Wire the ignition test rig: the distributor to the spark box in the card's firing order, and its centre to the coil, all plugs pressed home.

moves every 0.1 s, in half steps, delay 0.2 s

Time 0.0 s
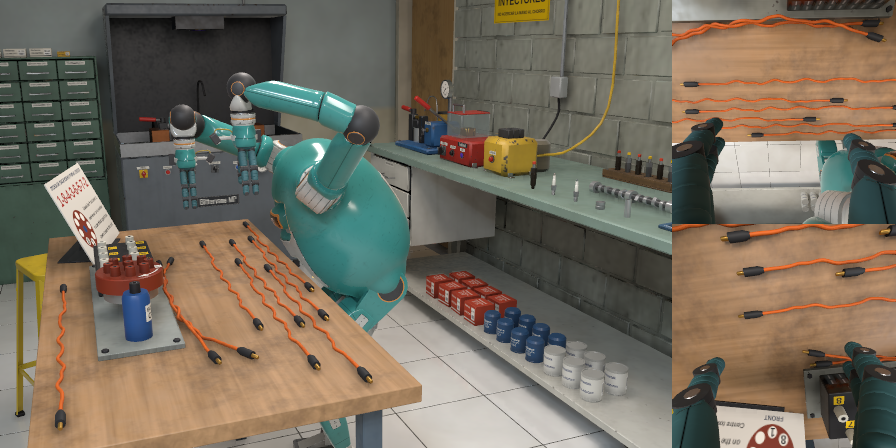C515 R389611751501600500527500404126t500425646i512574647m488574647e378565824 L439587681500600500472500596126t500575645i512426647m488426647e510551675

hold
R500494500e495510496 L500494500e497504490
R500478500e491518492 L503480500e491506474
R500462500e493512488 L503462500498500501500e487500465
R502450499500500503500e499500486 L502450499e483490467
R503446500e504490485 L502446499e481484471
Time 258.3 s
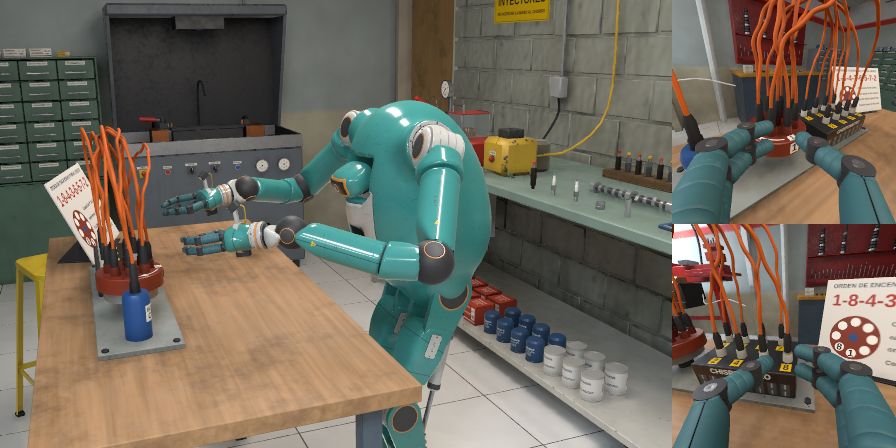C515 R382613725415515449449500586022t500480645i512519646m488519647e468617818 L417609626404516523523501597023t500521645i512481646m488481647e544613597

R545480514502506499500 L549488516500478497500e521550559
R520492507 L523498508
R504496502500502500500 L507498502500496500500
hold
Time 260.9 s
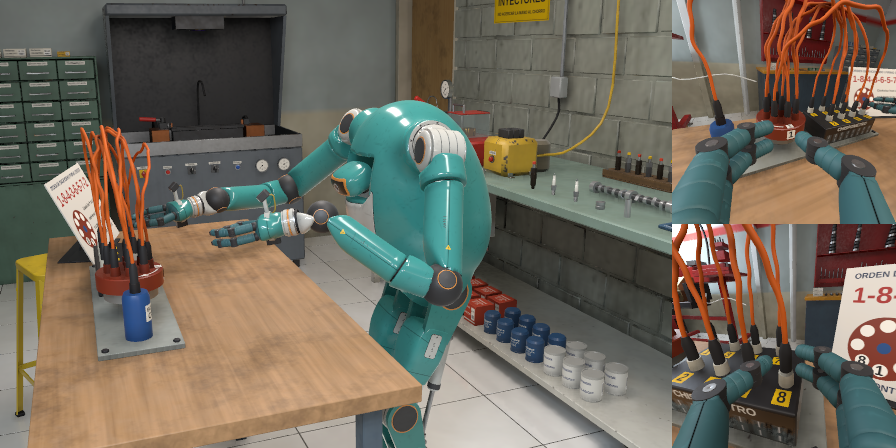C515 R362620715419513443443500582024t500479646i512520646m488520647e458616805 L430606630402518504504500600023t500521645i512481646m488481647e552632615

R493504498
R488506494
R486506491
R484508489
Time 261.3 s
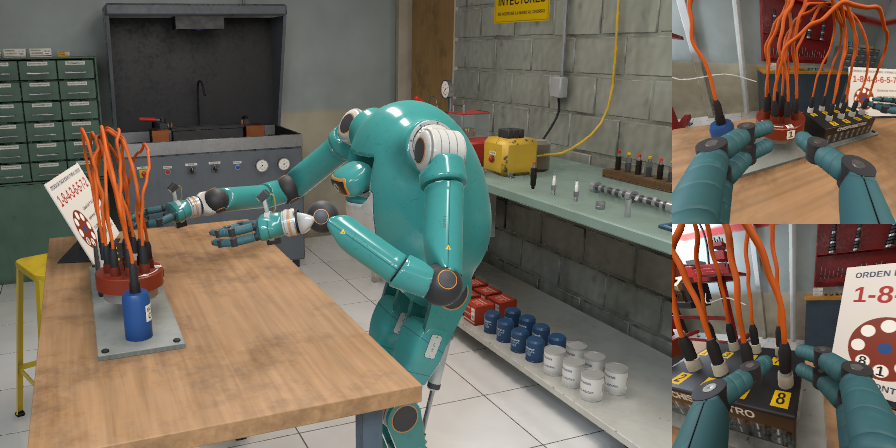C515 R361620715419513443443500582024t500479646i512520646m488520647e458616805 L430606630402518504504500600023t500521645i512481646m488481647e552632615

R486508491
R488506494
R492504496
hold
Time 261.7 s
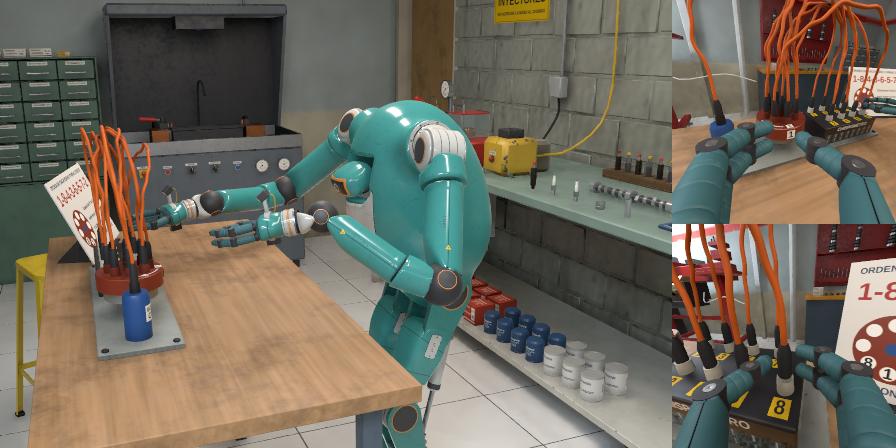C515 R358622713419513443443500582024t500479646i512520646m488520647e456616801 L430606630402518504504500600023t500521645i512481646m488481647e552632615

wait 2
Rt500505500i500495500m500494500
hold
Rt500505500i500495500m500494500
Rt500505500i500495500m500494500
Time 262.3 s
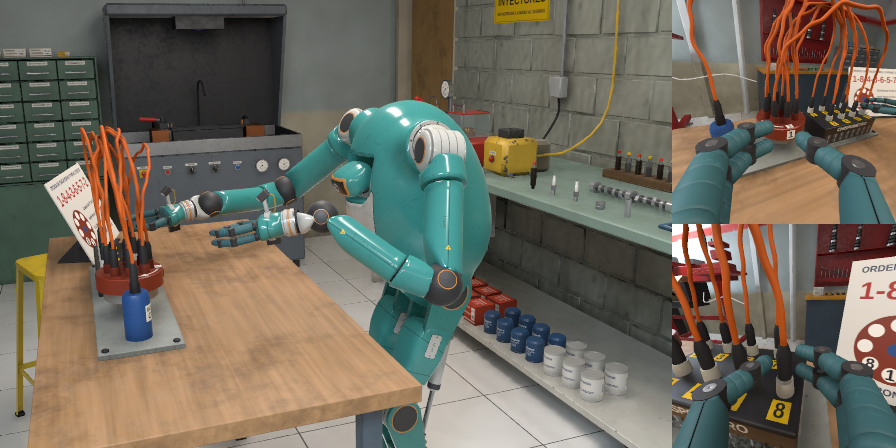C515 R357622713419513443443500582022t500480646i512520646m488519647e456616800 L430606630402518504504500600023t500521645i512481646m488481647e552632615

Rt500501500i500495500m500499500
Rt500501499i500499500m500498499
Rt500512495i500492497m500490496
Rt500523489i500485493m500482492
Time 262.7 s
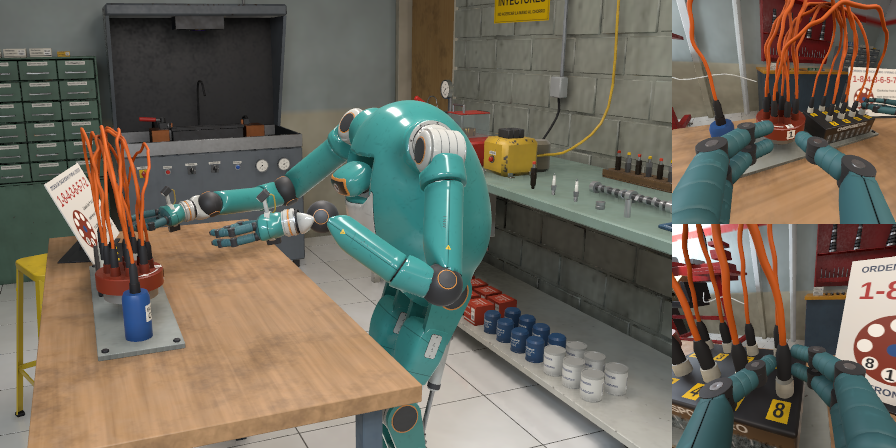C515 R357622713419513443443500582014t500484646i512515647m488515648e456616800 L430606630402518504504500600023t500521645i512481646m488481647e552632615

Rt500529484i500479490m500476489
Ri500479490
Rm500476489
Ri500478490
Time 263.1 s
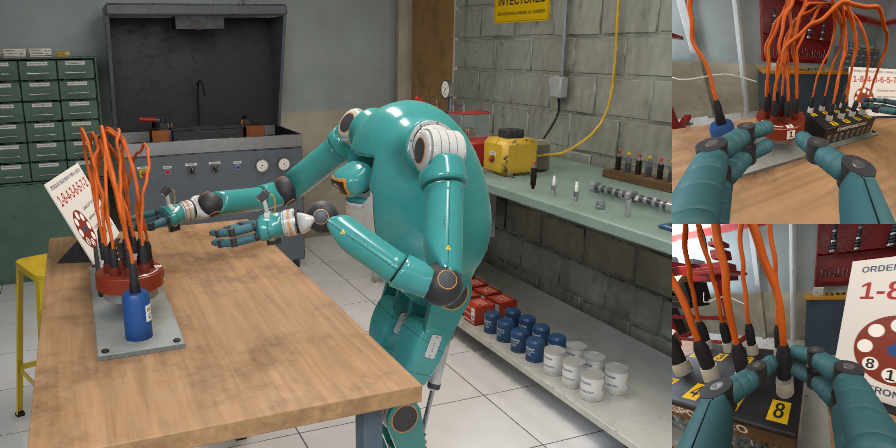C515 R357622713419513443443500582010t500486645i512514646m488513647e456616800 L430606630402518504504500600023t500521645i512481646m488481647e552632615

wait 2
R500508500
R500514500
R500522500
R500526500
R500532500500500497500
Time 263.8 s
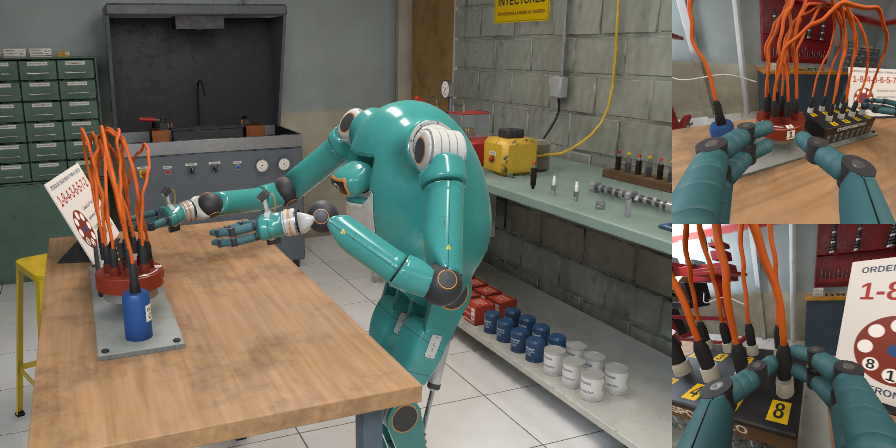C515 R357622713419513443443500582010t500486645i512513646m488513647e456616800 L430606630402518504504500600023t500521645i512481646m488481647e552632615

R498534501
R498532501
R498534501
R498536501
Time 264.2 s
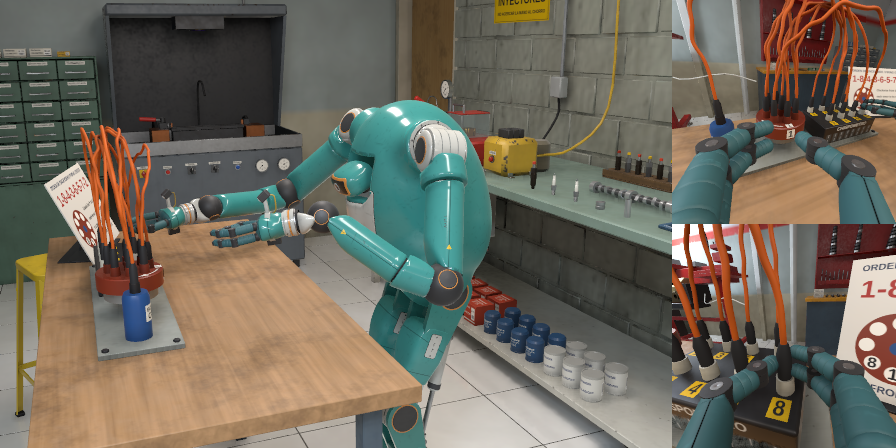C515 R357624712419511443442500582010t500486645i512514646m488514647e457618799 L430607630402518504504500600023t500521645i512481646m488481647e552632616

R498532501
R501512502
R501494502 L496498501
R501490502
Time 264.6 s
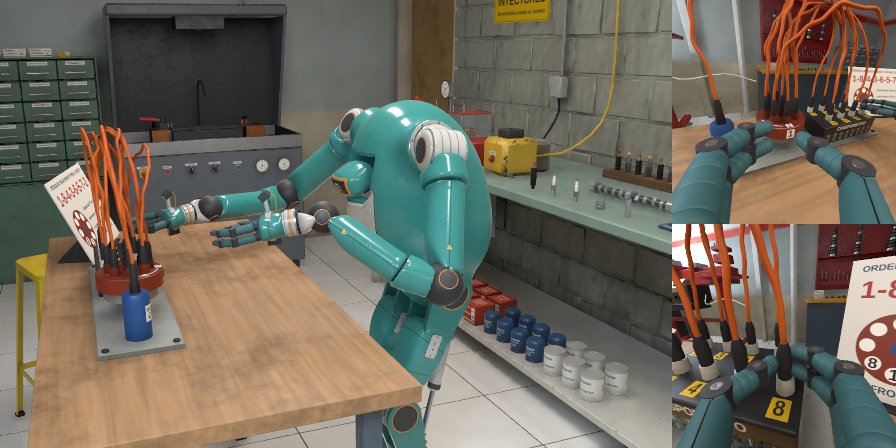C515 R357624712419511443442500582010t500487644i512514646m488514647e457618798 L430607630402518504504500600023t500521645i512481646m488481647e552632616

hold
R501496502
R501502502
hold
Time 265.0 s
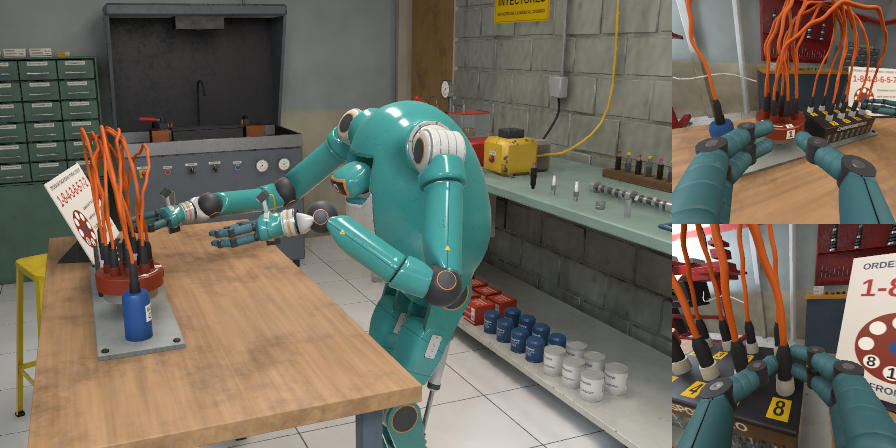C515 R357623713419514443443500582010t500486645i512514646m488514647e456617800 L430606630402518504504500600023t500521645i512481646m488481647e552632615

hold
Rt500521490i500484493m500482492
Rt500507497i500494498m500494498
Rt500499500i500501500m500501500
Rt500498500i500502500m500502500
Rt500498500i500503500m500503500
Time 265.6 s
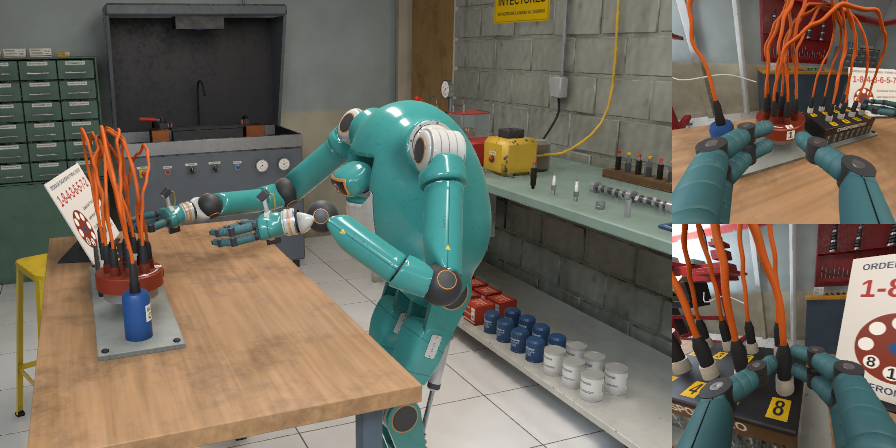C515 R357623713419513443443500582012t500485645i512514647m488514647e456617800 L430606630402518504504500600023t500521645i512481646m488481647e552632615

Rt500497500i500504500m500504500
R500504500i500503500m500503500
Rm500503500
hold
Rt500499500i500501500
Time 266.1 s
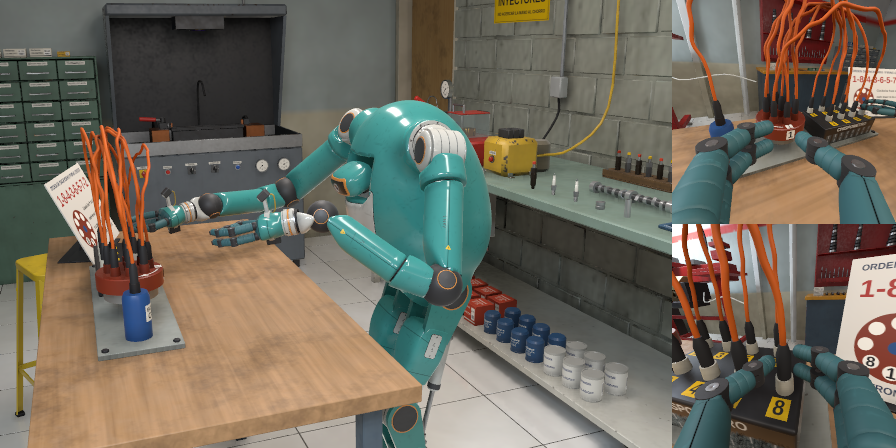C515 R357623713419513443443500582019t500481645i512518647m488518647e456617800 L430606630402518504504500600023t500521645i512481646m488481647e552632616

R503500500e499496506
R517496510t500499500e505498521
R533488521e516500535
R555480534500502500500e531504552
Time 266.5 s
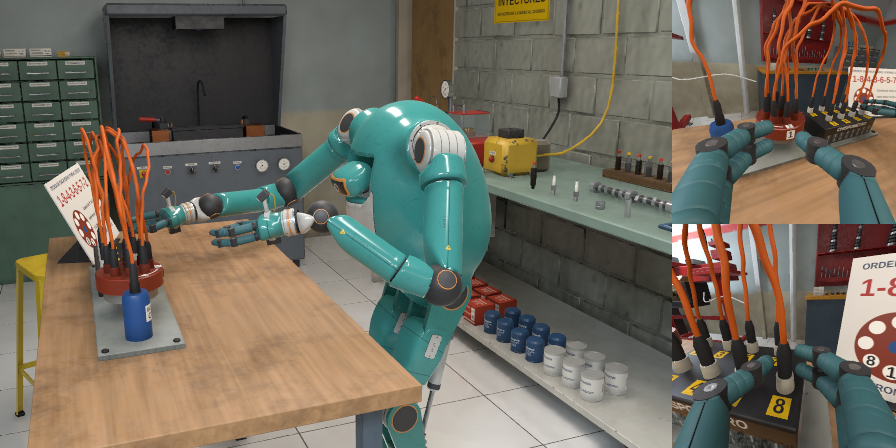C515 R358623713419513443443500582022t500480645i512519647m488520647e456617800 L430606630402518504504500600023t500521645i512481646m488481647e552632616

R575468541500504500500e544502562
R587466540500508497500
R588458535502510496500
R589460529504512495500e535502541
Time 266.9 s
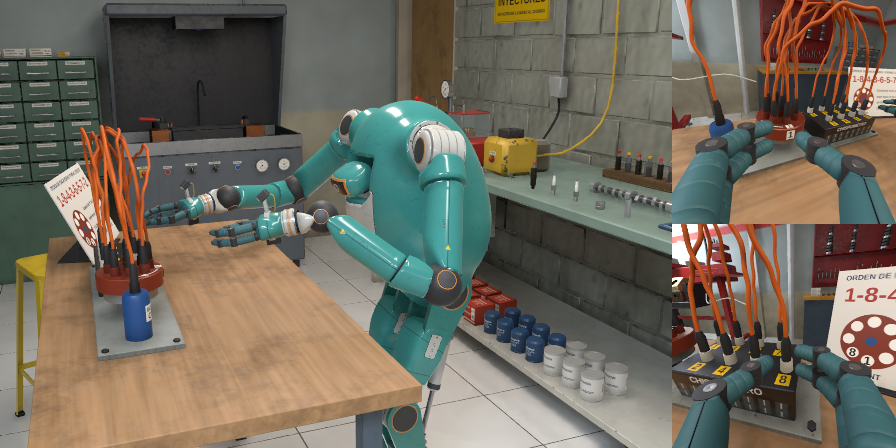C515 R371618721417514445445500583023t500480645i512520647m488520647e463617811 L430606630402518504504500600023t500521645i512481646m488481647e552632615

R586460529502512496500e531500535
R567468523500510497500e524502522
R546476516500506497500
R523488508502504499500
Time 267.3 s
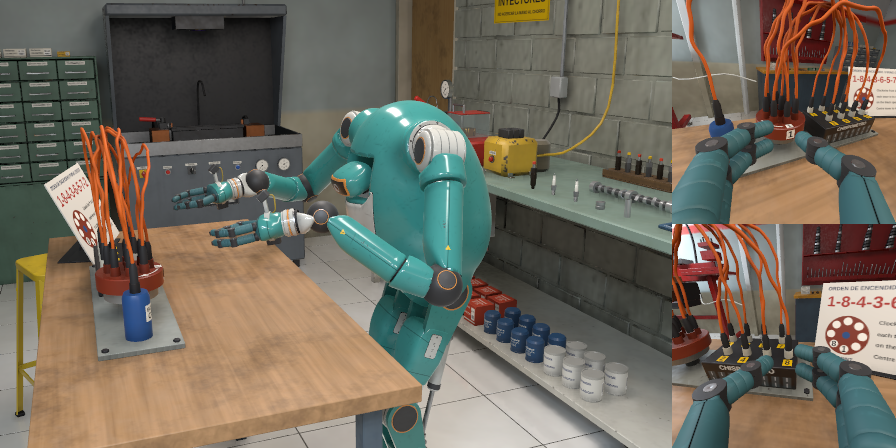C515 R390609728414517453452500588023t500480645i512520647m488520647e471618820 L430606630402518504504500600023t500521645i512481646m488481647e552632615

hold
hold
hold
R500500500
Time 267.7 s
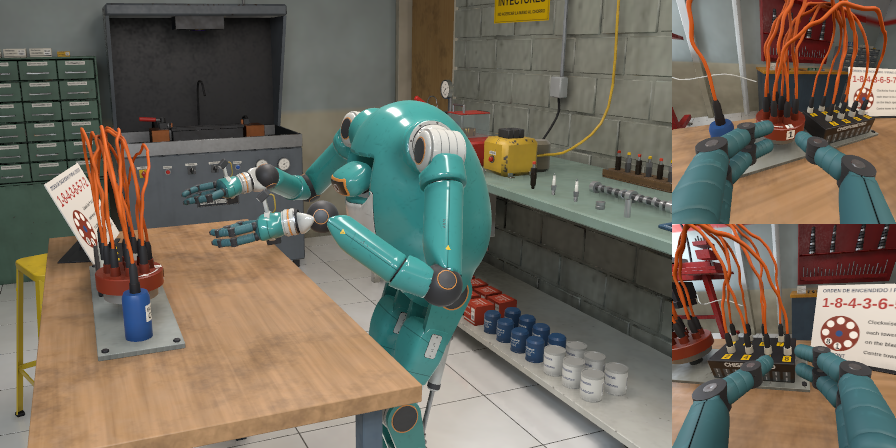C515 R394607730413518455454500589023t500480645i512520647m488520647e473618822 L430606630402518504504500600023t500521645i512481646m488481647e552632615

hold
hold
hold
hold
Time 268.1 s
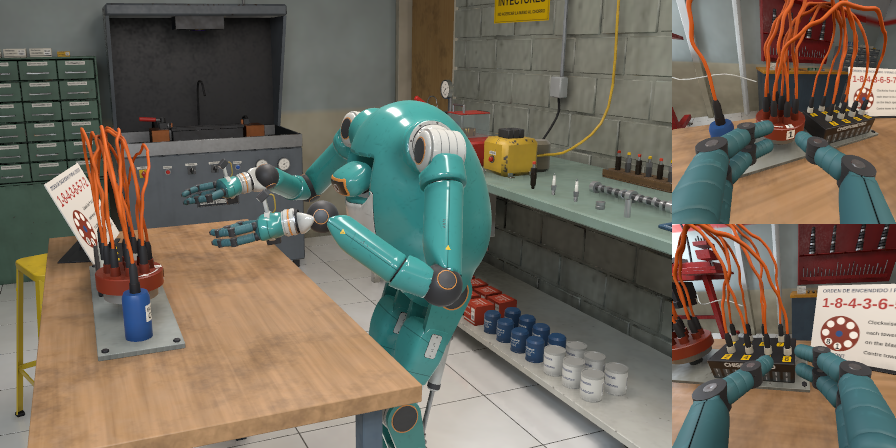C515 R394607729413518455454500589023t500480645i512520647m488520647e473618822 L430606630402518504504500600023t500521645i512481646m488481647e552632615

hold
hold
hold
hold
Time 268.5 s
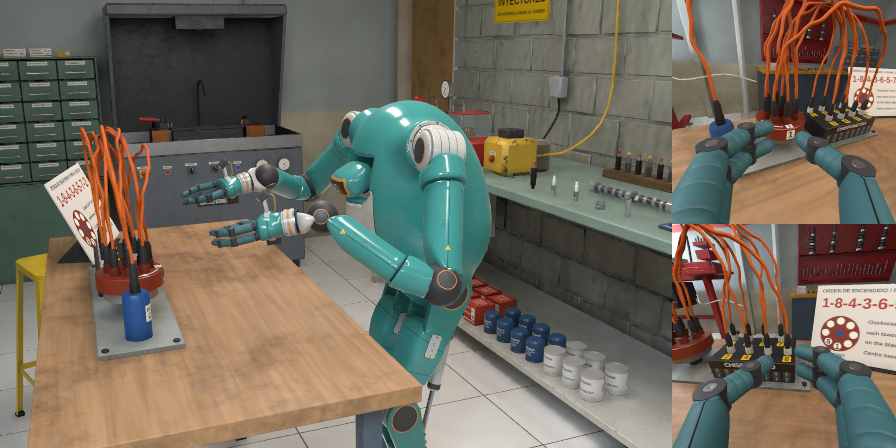C515 R394607729413518455454500589023t500480645i512520647m488520647e473618822 L430606630402518504504500600023t500521645i512481646m488481647e552632615

done
